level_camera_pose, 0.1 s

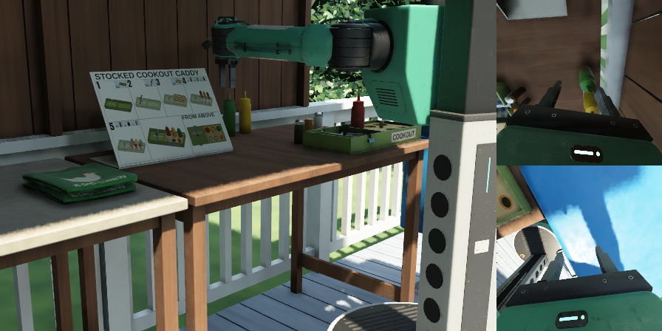R 832 113 2024, 1 100 0, 84 -1 54, 63. L -78 142 2073, 0 100 -1, -47 1 88, 69. Base. Camera 1142, 0 21 98, 100 0 0
R708528756501600500584499554063 L481536768500600499453501588069 B500500500

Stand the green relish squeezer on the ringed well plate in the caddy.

L481535770500600499464501593069
